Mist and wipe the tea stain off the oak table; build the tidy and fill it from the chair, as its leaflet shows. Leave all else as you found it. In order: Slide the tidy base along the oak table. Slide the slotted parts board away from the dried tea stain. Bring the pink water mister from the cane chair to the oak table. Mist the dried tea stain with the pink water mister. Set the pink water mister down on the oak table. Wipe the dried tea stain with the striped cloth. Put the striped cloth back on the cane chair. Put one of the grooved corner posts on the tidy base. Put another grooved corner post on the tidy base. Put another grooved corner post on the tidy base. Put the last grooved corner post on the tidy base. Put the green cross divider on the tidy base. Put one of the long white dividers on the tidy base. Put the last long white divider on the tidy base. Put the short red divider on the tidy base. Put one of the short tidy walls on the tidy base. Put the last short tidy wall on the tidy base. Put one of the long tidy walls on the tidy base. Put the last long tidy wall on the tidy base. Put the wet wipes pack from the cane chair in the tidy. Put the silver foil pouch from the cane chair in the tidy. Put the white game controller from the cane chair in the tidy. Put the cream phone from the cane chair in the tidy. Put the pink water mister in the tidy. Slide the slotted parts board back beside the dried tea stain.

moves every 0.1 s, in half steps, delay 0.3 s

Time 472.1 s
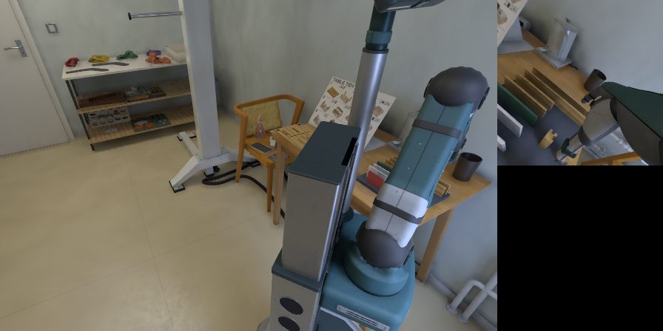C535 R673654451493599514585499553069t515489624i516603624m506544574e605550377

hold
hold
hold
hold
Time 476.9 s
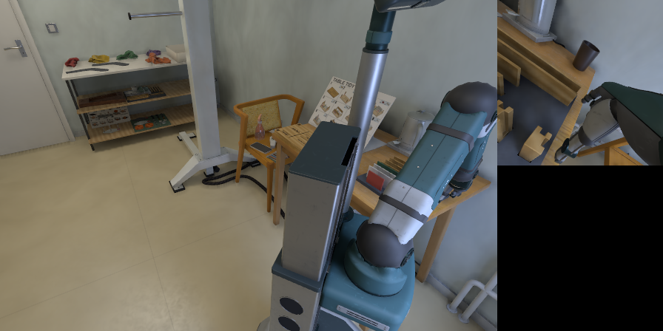C535 R685676443494599514589499545069t515489624i516603624m506544574e618558383

hold
hold
hold
R496500506500498500500
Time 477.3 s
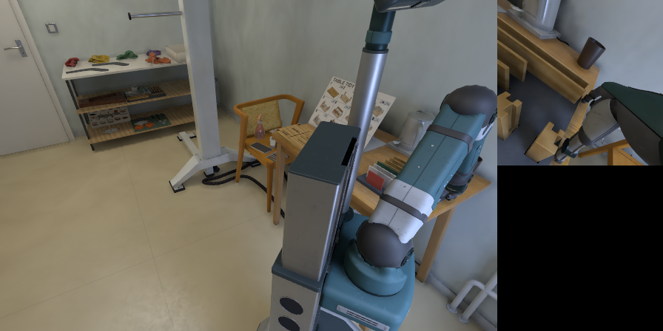C535 R684679445493599514589499546069t515489624i516603624m506544574e619560385

R492500512
R488500514502498500500
R486500514502498500500
R482500516500496500500
R478500518500496500500t504500500
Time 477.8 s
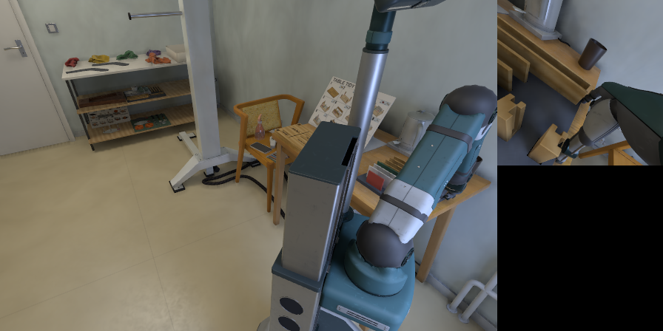C535 R683679445493599514588499547069t513490623i515604624m506544574e619560386

R476500522502496500500
R472500526502496500500t504499500i502499501
R472500526502494502500
R472500524i503498501
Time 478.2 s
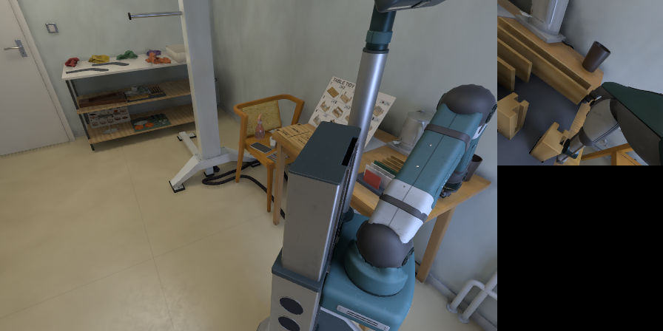C535 R679679449493599515587499549069t514490624i514605624m506544574e618560387

R470500526502494502500t503499500
R470500526
R470500526502494500500i503498501
R470500526502494500500
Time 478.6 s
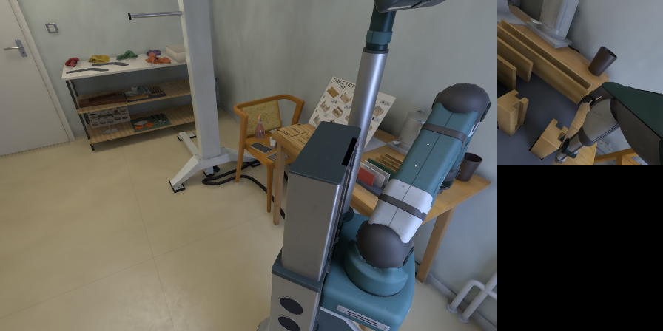C535 R675679453492598516586499551070t515490624i514605624m506544574e616560389

R470500526502494502500t501500500i503497501
R470500528i502496501
R468500528502496502500t500500499i502496501
R470500526502496502500i502495501
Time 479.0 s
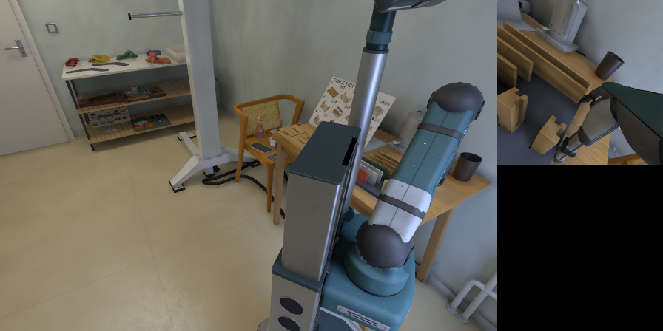C535 R670679458491598516584499554070t517489624i515605624m506544574e614560390

R478500518t500499500i502495502
R488500510500498500500t501499500i502494502
R494500504i502494502
Rt500501500i502493502
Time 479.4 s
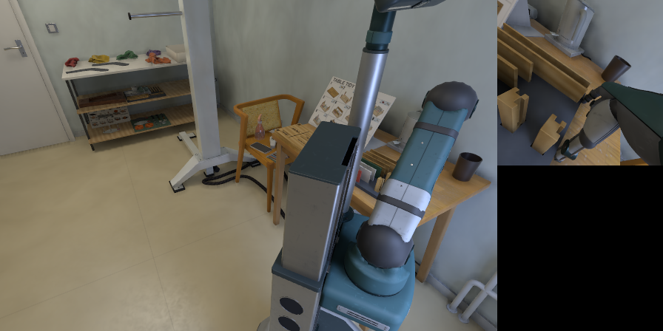C535 R665679463489598518583499556068t516490623i515602624m506544574e613560392

Rt501501500
Rt500501500i503495501
Ri503495501
Rt501500500i503496501
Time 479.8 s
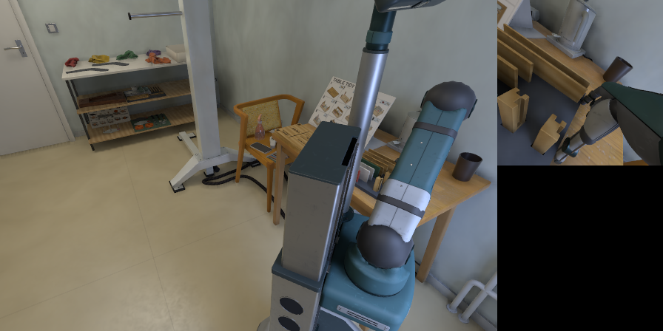C535 R664679463489598518582499557067t516489623i515598626m506544574e612560393

Rt501500500
Rt499500500
hold
hold
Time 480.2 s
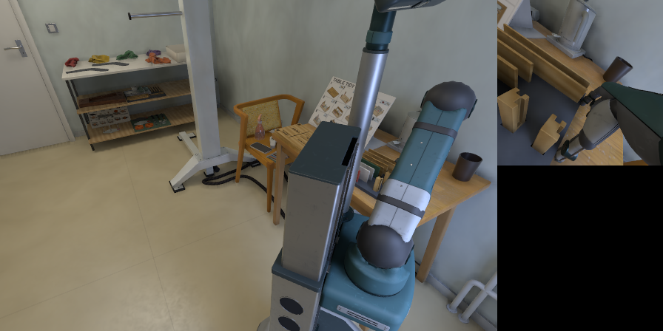C535 R664679463489598518583499556065t516490623i515596626m506544574e612560393

hold
Ri503496501
hold
hold
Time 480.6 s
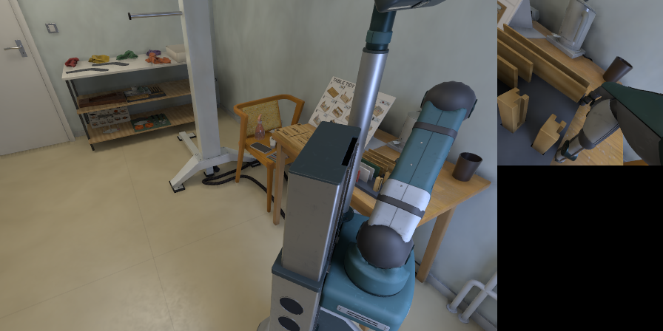C535 R664679463489598518583499556065t515490623i515596626m506544574e612560393

hold
hold
hold
R484500514502498502500
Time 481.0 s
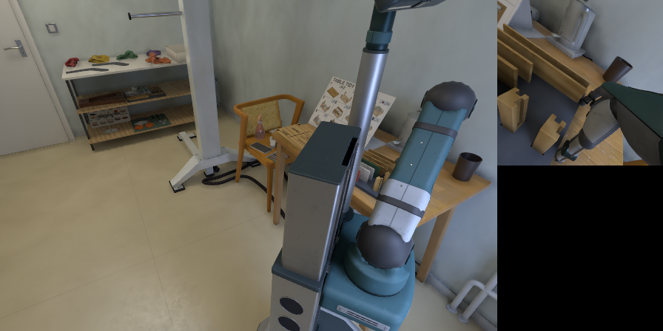C535 R664679463489598518583499556065t515490623i516596626m506544574e612560393

R476500526504500502500
R472500530504498502500
R472500530502496502500i502497501
R470500530502496502500
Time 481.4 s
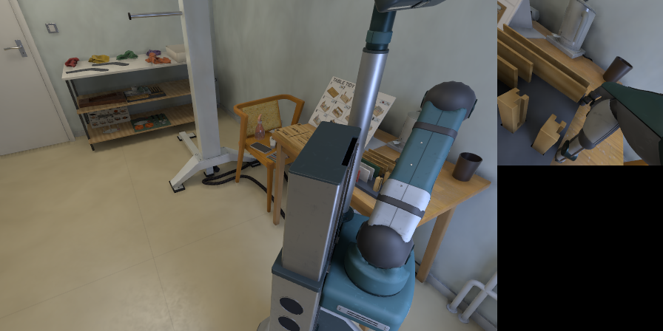C535 R664679464489598518583499556065t515490623i516596626m506544574e612560393

R470500530504496502500
R470500528504498502500t501500500i501497500
R468500526504498504500t502500500i501498500
R468500526506500504500i501499500
